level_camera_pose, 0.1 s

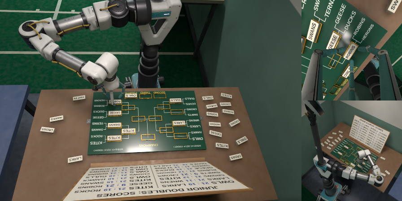R -132 902 515, 2 100 -1, -7 1 100, 48, tips 0 -30 199, 26 15 199, -27 15 199. Base. Camera 1743, 7 87 50, 100 -8 0
R467725379502600499493501600048t500500500i500500500m500500500 B500500500

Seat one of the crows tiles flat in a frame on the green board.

R457722374501600499495501600048t500499500i501501500
